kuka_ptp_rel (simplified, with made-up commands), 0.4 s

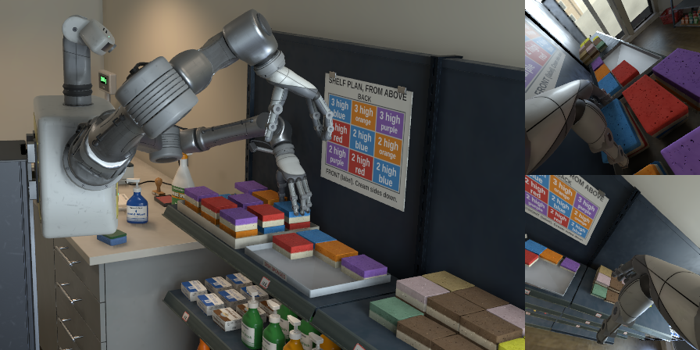R joints 143 102 -106 140 98 -77 64, 465 -313 417, 0 0 -100, 100 0 0, 104, tips 9 -10 133, 25 112 135, 7 113 135, -11 113 131. L joints 47 53 -31 92 94 -79 -46, 671 270 80, 4 1 -100, -15 99 0, 104, tips 9 9 133, 25 -112 135, 7 -113 135, -11 -113 131. Torso joints 920. Base. Camera -84 -1800 733, 30 92 -25, 95 -30 3

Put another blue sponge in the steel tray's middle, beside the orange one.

R: PTP_REL {A1 -0.03, A2 -0.10, A3 -0.02, A4 -0.06, A5 -0.02, A6 0.04, A7 0.03}
L: PTP_REL {A1 -0.67, A2 -0.41, A3 -0.28, A4 -0.50, A5 -0.47, A6 0.61, A7 -0.79}
L: SET_thumb({thumb_x 0.3, thumb_y 2.4, thumb_z -0.8})
L: SET_index({index_x -0.4, index_y -2.0, index_z -0.6})
L: SET_middle({middle_x 0.0, middle_y 3.9, middle_z 0.4})
L: SET_ring({ring_x 0.1, ring_y 3.3, ring_z -0.1})
